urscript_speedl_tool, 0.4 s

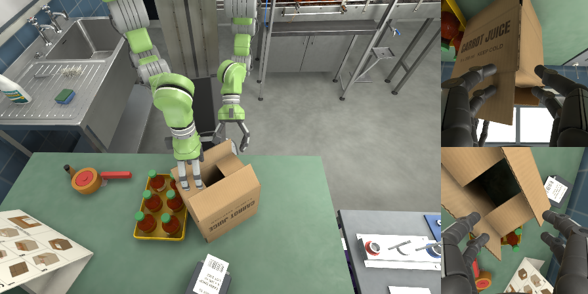R -103 570 315, 5 97 -22, 4 -23 -97, 89, tips 19 -57 147, 18 48 147, -18 50 147, -18 -49 147. L 8 646 452, -2 66 -75, 100 0 -2, 54, tips 18 36 146, 18 -34 147, -18 -36 147, -18 36 147. Base. Camera 897, -4 82 58, 100 5 0

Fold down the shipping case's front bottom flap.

speedl(in_tool([-0.264, -0.008, 0.103, 0.10, -0.11, 0.01]), a=5) # right
rq_move(132) # right
set_thumb([0.000, 0.028, 0.000]) # right
set_index([0.000, -0.029, 0.000]) # right
set_middle([0.000, -0.032, 0.000]) # right
set_ring([0.000, 0.034, 0.000]) # right
speedl(in_tool([-0.009, 0.000, 0.018, -0.01, 0.75, 0.01]), a=5) # left
rq_move(143) # left
set_thumb([0.000, 0.000, 0.000]) # left
set_index([0.000, 0.000, 0.000]) # left
set_middle([0.000, 0.000, 0.000]) # left
set_ring([0.000, 0.000, 0.000]) # left
set_base([0.000, 0.000, 0.000])
